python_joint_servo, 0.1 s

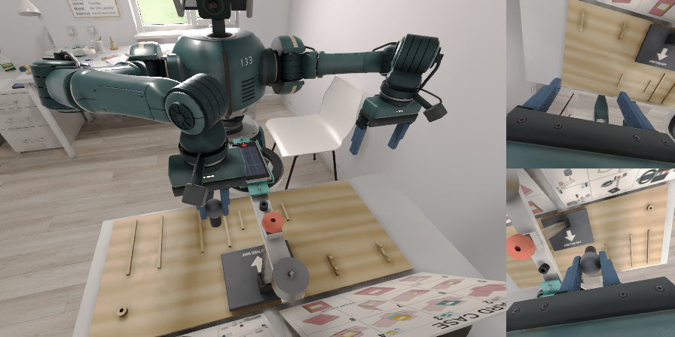R joints 109 19 -96 71 -73 96 52, 533 -90 309, 0 0 -100, 0 -100 0, 29. L joints 107 61 -85 102 102 -107 43, 433 308 317, 0 0 -100, -1 -100 0, 96. Torso joints 367. Base. Camera 815 -89 659, -72 18 -67, 23 97 1
right.servo_j([1.907, 0.336, -1.678, 1.243, -1.274, 1.675, 0.907])
right.gripper.move(0.029)
left.servo_j([1.862, 1.058, -1.486, 1.773, 1.788, -1.872, 0.748])
left.gripper.move(0.096)
torso.move(0.367)
base.move(0.000, 0.000, 0.000)

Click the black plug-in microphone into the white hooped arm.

right.servo_j([1.944, 0.207, -1.647, 1.137, -1.242, 1.719, 0.943])
right.gripper.move(0.000)
